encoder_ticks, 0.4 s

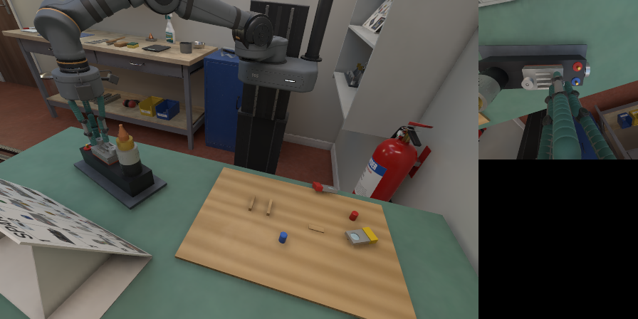R joints 15 33 66 51 -20 74 -91, 549 -410 121, 0 0 -100, 39 -92 0, 22. Torso joints 889. Base. Camera 1008 124 507, -78 -16 -60, -26 96 8
2214,2426,2797,2632,1816,2886,1008,22,889,0,0,2048

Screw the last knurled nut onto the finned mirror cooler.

2200,2443,2805,2619,1813,2892,1129,16,889,0,0,2048
